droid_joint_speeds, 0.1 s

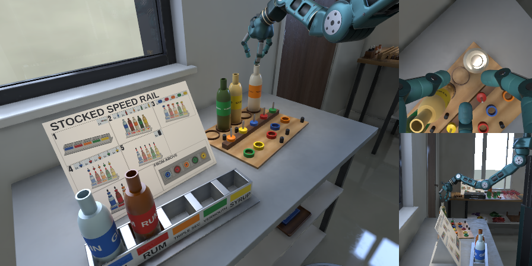R joints 49 45 62 29 -59 127, 541 -470 275, 20 -28 -94, -97 7 -23, 44, tips 0 -30 152, 26 15 152, -27 15 152. Torso joints 811. Base. Camera 293 481 503, 42 -74 -52, -89 -46 -6

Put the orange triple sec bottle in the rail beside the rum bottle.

[0.09, 0.27, -0.81, 0.16, 0.54, -0.25, 0.70, 0.000, 0.000, 0.000, 0.000, 0.000, 0.000, 0.000, 0.000, 0.000, -0.001, 0.000, 0.000, 0.00]
